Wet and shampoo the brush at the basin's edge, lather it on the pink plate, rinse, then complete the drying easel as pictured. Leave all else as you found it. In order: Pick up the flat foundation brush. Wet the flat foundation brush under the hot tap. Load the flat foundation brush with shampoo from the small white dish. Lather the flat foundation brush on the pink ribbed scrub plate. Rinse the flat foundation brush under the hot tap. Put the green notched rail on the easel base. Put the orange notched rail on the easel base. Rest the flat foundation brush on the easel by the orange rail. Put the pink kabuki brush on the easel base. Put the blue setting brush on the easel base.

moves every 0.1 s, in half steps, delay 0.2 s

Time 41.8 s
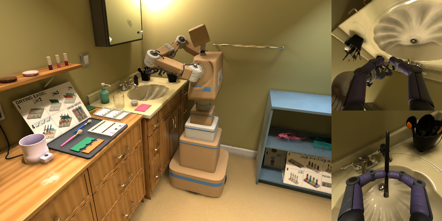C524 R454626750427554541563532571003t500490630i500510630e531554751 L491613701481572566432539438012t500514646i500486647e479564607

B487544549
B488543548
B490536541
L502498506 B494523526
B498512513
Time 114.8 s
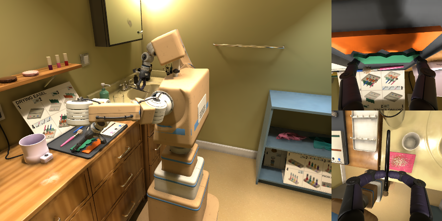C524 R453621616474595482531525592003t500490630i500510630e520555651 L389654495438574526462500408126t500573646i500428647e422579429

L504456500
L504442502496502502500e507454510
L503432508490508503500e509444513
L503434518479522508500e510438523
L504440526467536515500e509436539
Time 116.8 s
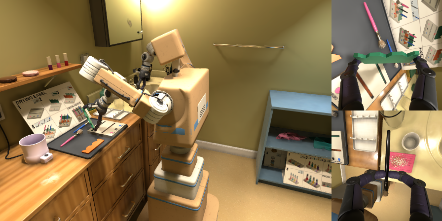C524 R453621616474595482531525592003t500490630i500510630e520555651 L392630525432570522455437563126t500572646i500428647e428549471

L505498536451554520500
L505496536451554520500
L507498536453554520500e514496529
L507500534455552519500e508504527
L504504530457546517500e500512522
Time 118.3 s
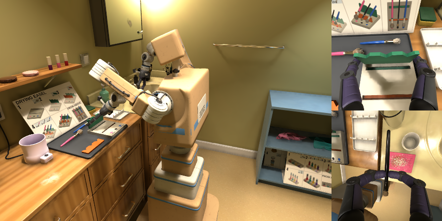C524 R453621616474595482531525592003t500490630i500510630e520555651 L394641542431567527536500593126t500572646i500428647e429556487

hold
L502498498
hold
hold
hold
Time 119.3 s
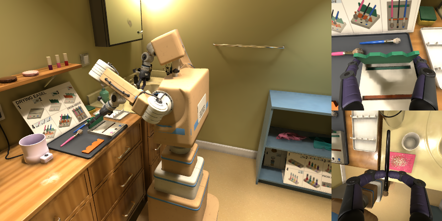C524 R453621616474595482531525592003t500490630i500510630e520555651 L394642542431568527537500593126t500572646i500428647e429556487

hold
L512500495500500502500
L519502492500498504500
L522502494500498504500
L516502495
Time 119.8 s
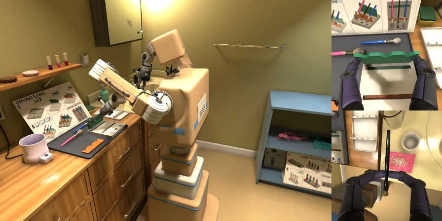C524 R453621616474595482531525592003t500490630i500510630e520555651 L396642541431567527537500593126t500572646i500428647e430556489

L510504495
L504504496
L502504498
L502504498t500489503i500514504
L502504498
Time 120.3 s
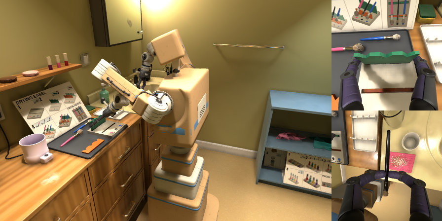C524 R453621616474595482531525592003t500490630i500510630e520555651 L398643541430566527536501593126t500572646i500428647e431557491

L502504498
L502508498
L502510496
L502508496
L502508496
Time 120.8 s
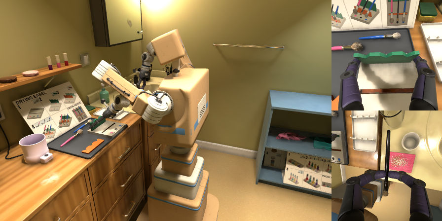C524 R453621616474595482531525592003t500490630i500510630e520555651 L398646541430566526536501593126t500572646i500428647e431559492

hold
hold
Lt500492502i500510503
Lt500497501i500503501
Lt500501500i500499500
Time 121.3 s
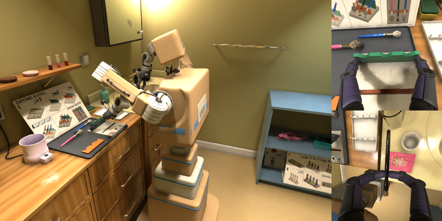C524 R453621616474595482531525592003t500490630i500510630e520555651 L398647541430566527536501593126t500572646i500428647e430560493

Lt500503500i500497499
Lt500505499i500495498
Lt500506497i500495497
Lt500504498
Li500498499
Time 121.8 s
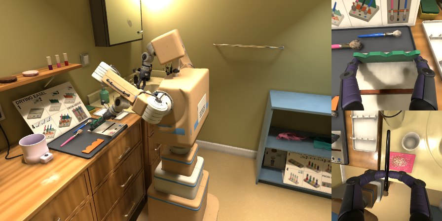C524 R453621616474595482531525592003t500490630i500510630e520555651 L398647541430566527536501593126t500576645i500424646e430560493

hold
hold
hold
hold
hold
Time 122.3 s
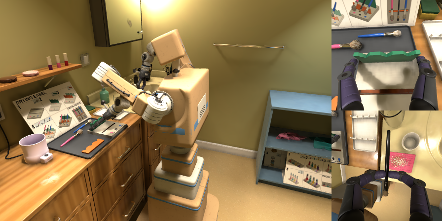C524 R453621616474595482531525592003t500490630i500510630e520555651 L398647541430566527536501593126t500580644i500421644e430560493

L502494498
L504488498
L508478495
L509468491
L511460483498500494500
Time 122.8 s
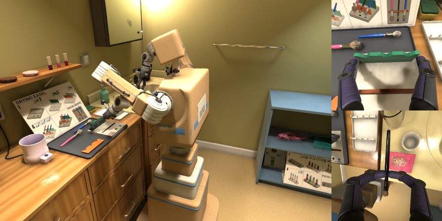C524 R453621616474595482531525592003t500490630i500510630e520555651 L399646541430566527536501593126t500580644i500421644e431558492

L510458469493500485500
L506464443487498467500e487460407
L502474424482498451500
L501480408477500440500
L498482400475502434500
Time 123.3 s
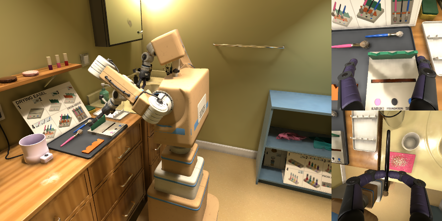C524 R453621616474595482531526592003t500490630i500510630e520555651 L401637531442578521535501594126t500580644i500421644e429549473

L498484396475502430500
L498488396475500430500
L499490404475498434500
L499494410477498440500
L499504434483500455500e497510560
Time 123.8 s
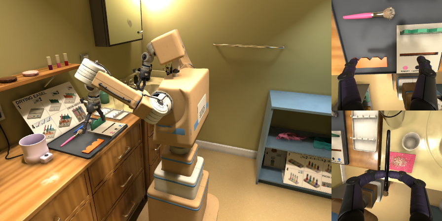C524 R453621616474595482531525592003t500490630i500510630e520555651 L401634504498600500537501593126t500580644i500421644e426550457

L500514454488500469500e499510560
L500524476493500485500e493516539
L501530490
L504522496
L502508498
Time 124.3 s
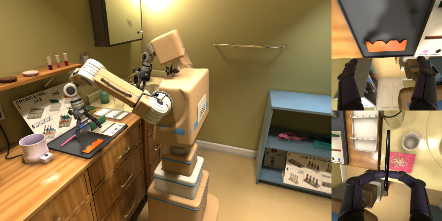C524 R453621616474595482531525592003t500490630i500510630e520555651 L401638491528595489537500593126t500580644i500421644e425553466

L502500498500500500500
hold
hold
L504516498t500498500i500501500
L506534498
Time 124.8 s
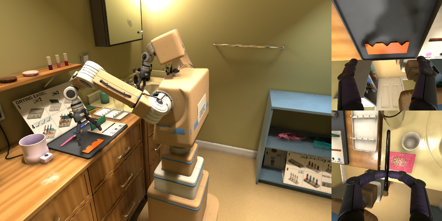C524 R453621616474595482531525592003t500490630i500510630e520555651 L401640491529595489537500593126t500580644i500421644e424554466

L506538498
L504534498
L504528498
L504522498
L502518500
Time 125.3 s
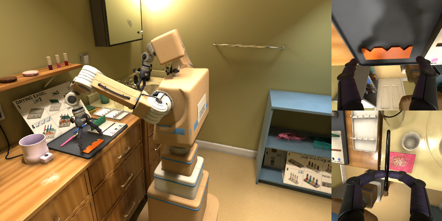C524 R453621616474595482531525592003t500490630i500510630e520555651 L402649491529595488537500593126t500578644i500423644e421559464

L502516500
L502512498
L502508498
hold
hold
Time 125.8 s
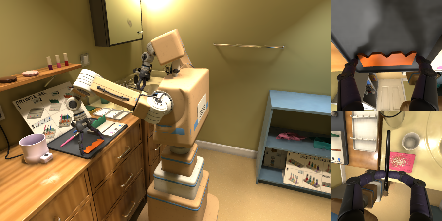C524 R453621616474595482531525592003t500490630i500510630e520555651 L402654491529595489537500593126t500578644i500423644e420562464

hold
hold
Lt500495502i500503502
hold
Li500504502
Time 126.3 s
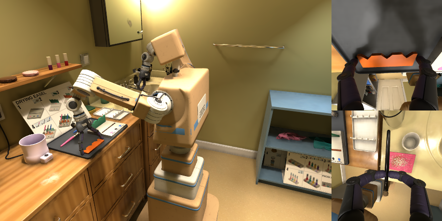C524 R453621616474595482531525592003t500490630i500510630e520555651 L402654491529595489537500593126t500578644i500422644e420562464

Lt500495502i500506502
Lt500494502
Lt500492501
Li500503501
Lt500493501i500507501
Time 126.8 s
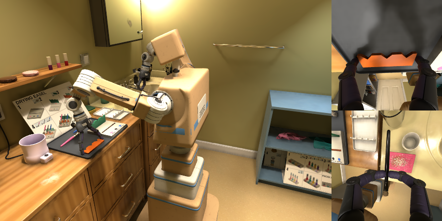C524 R453621616474595482531525592003t500490630i500510630e520555651 L402654491528595489537500593126t500575645i500425646e420562464

Lt500496502
Li500506502
Lt500492503i500510504
Lt500488504i500515506
Lt500487503i500517505
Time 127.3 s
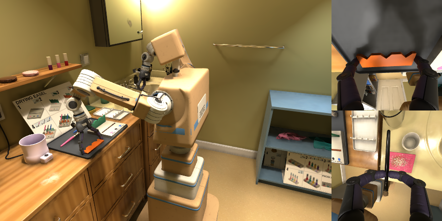C524 R453621616474595482531525592003t500490630i500510630e520555651 L402654491529595489537500593126t500572645i500427645e420562464

Rt500507495i500487491
Lt500488503
hold
hold
R505496490 L504494498
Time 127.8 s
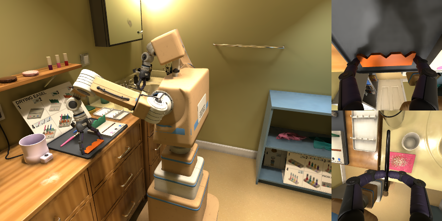C524 R453621616474595482531525592003t500490630i500510630e520555651 L402654491528595489537500593126t500571646i500427646e420562464

R511496483 L504486498
L504472498
L502460498
L502446502500500502500
R502498498 L501438508502500506500
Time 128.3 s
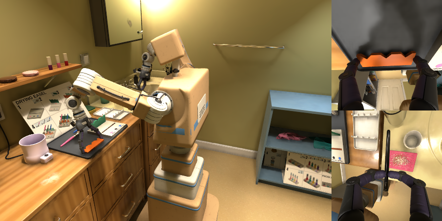C524 R454621614474595483531525592003t500490630i500510630e521555651 L402650491528595489537500593126t500571646i500427646e422559464

L500442524509502517500
L499450540516504531500
L498460552521504539500
L495464561523504544500
L493464563524506546500
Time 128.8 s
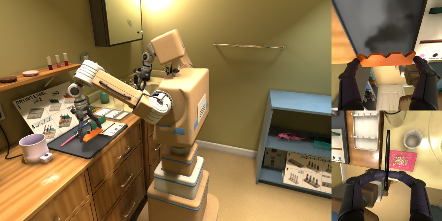C524 R454621614474595482531525592003t500490630i500510630e521555651 L401636498511599497539499592126t500571646i500427646e427549456

L495464565526506548500
L495468565526506548500
L495468565526506548500
L495468563526506546500e509488515
L495468563526506546500e508488527
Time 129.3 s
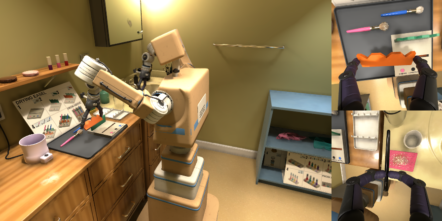C524 R454621614474595482531525592003t500490630i500510630e521555651 L398627516468593519545497589126t500571646i500427646e430545452

L495470563526506548500e505492542
L495472561523506544500
L497482534514504527500
L501492510
L502498498
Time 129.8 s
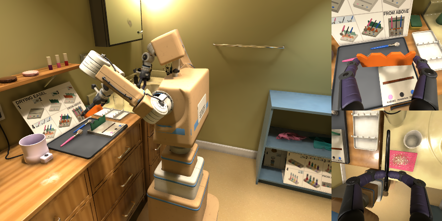C524 R454621614474595482531525592003t500490630i500510630e520555651 L395619534437567540551497586126t500571646i500427646e432543462

hold
hold
hold
B497498504
B490490516
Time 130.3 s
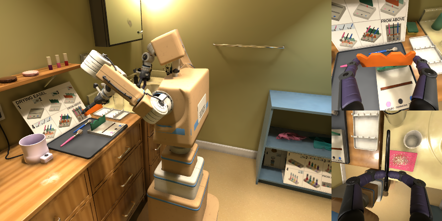C524 R454621614474595482531525592003t500490630i500510630e521555651 L395619534436565541551497586126t500571646i500427646e432543462

B481479531
L508494501500500502500 B473471543
B469467548
B470468547
B475474539
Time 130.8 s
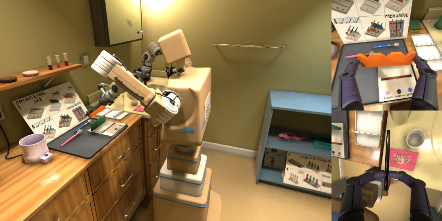C524 R457621612476595480521525594003t500490630i500510630e519555657 L407619527431565534542497591126t500571646i500427646e455542459

Lt500489503i500517505 B483482527
hold
hold
hold
hold
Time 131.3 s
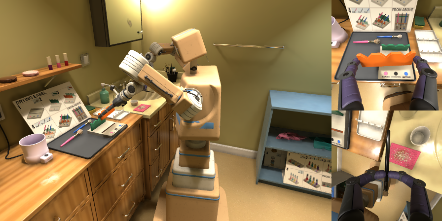C524 R460621612479595477512525596003t500490630i500510630e517555661 L418619522428565527532497595126t500571646i500428647e469543458

hold
hold
hold
hold
hold
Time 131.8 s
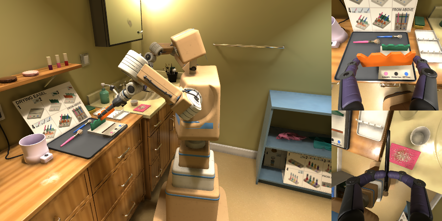C524 R460621612478595477512525596003t500490630i500510630e518555661 L418619522428565527533497594126t500571646i500428647e469543459

hold
L490522527506502526500
L476546554514504547500
L479556560514504549500
L486552549513504543500
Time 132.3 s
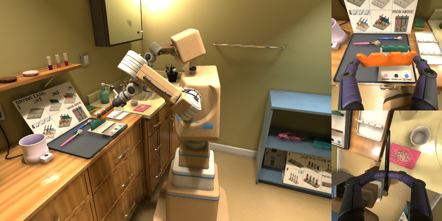C524 R460621611478595478512525596003t500490630i500510630e518555661 L416622526421555529534498594126t500571646i500428647e464548470

L496546532508506527500
L503542514503504512500
L504534500
L504526498
L504520498500500502500
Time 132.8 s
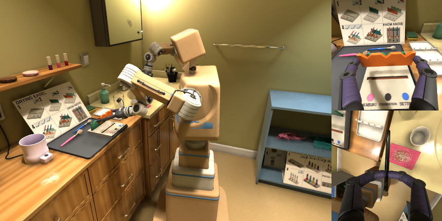C524 R460621612478595478512525596003t500490630i500510630e518555661 L412635535412531535537500593126t500571646i500428647e460565490

L504518498
L504510498
L504502498
hold
L506498498
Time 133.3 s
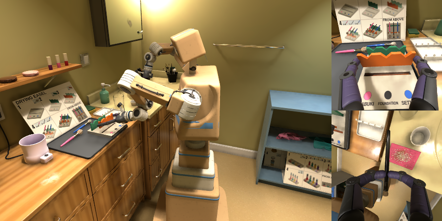C524 R460621612479595478512525596003t500490630i500510630e518555661 L412640536412531535537500593126t500571646i500428647e459569491

hold
hold
hold
hold
L506498498
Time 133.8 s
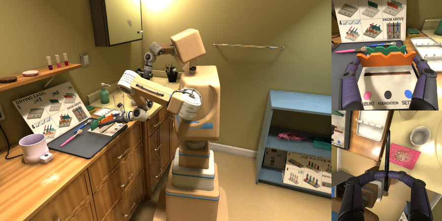C524 R460621612479595478512525596003t500490630i500510630e518555661 L412640536412531535537500593126t500571646i500428647e459570491

hold
L506498500
hold
L506496498
hold
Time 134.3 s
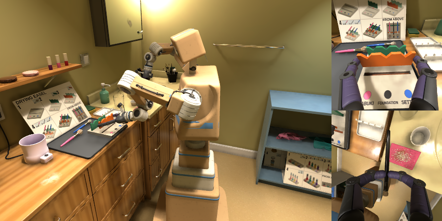C524 R460621612479595478512525596003t500490630i500510630e518555661 L413640536412531535537500593126t500571646i500428647e459570492

L506498498e493510488
Le475538456
Le467558432
Le470568426
Le479568431
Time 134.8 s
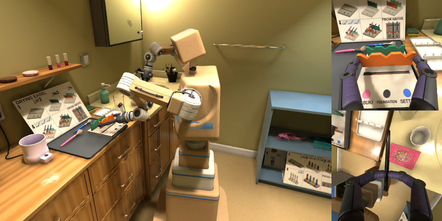C524 R460621612478595477512525596003t500490630i500510630e518555661 L413640536412531535537500593126t500571646i500428647e454577484

Le487562437
Le494550442
Le498534450
L512500497e501524464
L518508497e503516482
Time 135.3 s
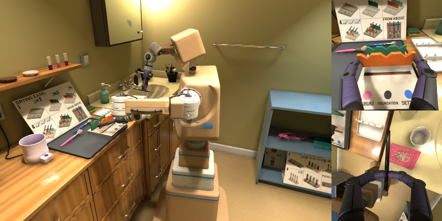C524 R460621612478595477512525596003t500490630i500510630e518555661 L412640535411531534536501593126t500571646i500428647e451594467

L520512496e504508494
L518514497e500502500
L514512497e500496506
L510508497500500502500e499492510
L508504497e499488510
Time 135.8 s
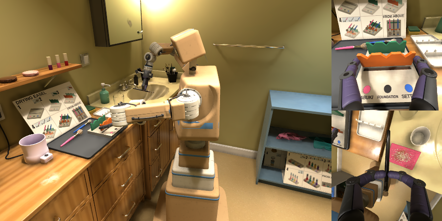C524 R460621612479595477512525596003t500490630i500510630e518555661 L415644535411531535537500593126t500571646i500428647e452598464

L506504498e499486512
L504504500e499484514
L502502500e499484514
L504504498e499488512
L504506498e499486516
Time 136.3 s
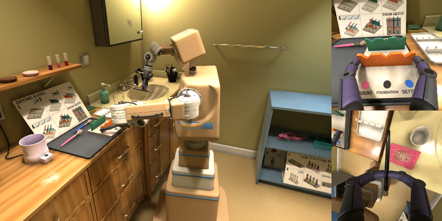C524 R460621612479595478512525596003t500490630i500510630e518555661 L415646535411530535537501593126t500571646i500428647e451596466

L504508498e499486516
L504508498e499486516
L504506500e501488514
L504502500500500498500e501490510
Le500494506
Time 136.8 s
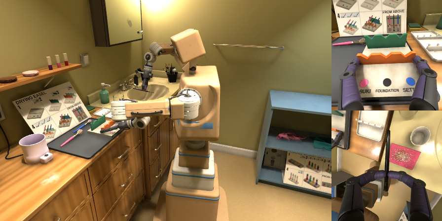C524 R460621612479595478512525596003t500490630i500510630e518555661 L415649535411530535537501593126t500571646i500428647e451594469

Lt500490503i500518505
hold
Lt500495501i500509503
Lt500499500i500499500
Lt500502500i500498499
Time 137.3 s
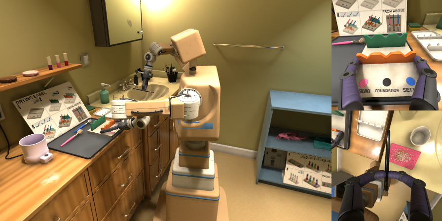C524 R460621612479595478512525596003t500490630i500510630e518555661 L415649535411530535537501593126t500571646i500427647e451594469

L504498498t500504500i500496498
L504496498t500508498i500494497
hold
Lt500503498i500498499
hold
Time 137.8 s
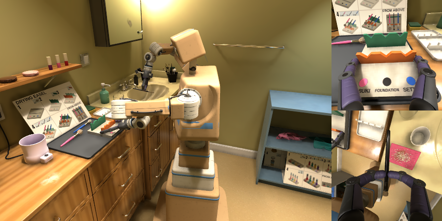C524 R460621612479595478512525596003t500490630i500510630e518555661 L415650535411531535537500593126t500577645i500422644e451594469

hold
hold
hold
hold
L504494498
